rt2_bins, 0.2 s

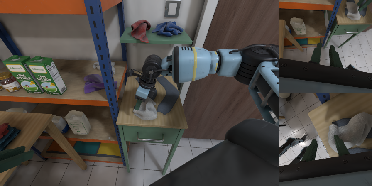R 514 -212 971, 12 22 -97, 73 -68 -6, 46. L 401 180 1067, 51 -53 -68, -72 -69 -1, 22. Base. Head -26 41. Camera 146 -37 1398, 68 -33 -66, -43 -90 0

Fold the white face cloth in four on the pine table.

0 138 123 115 128 128 128 147 128 128 128 128 128 128 204 128 128 128 128 128
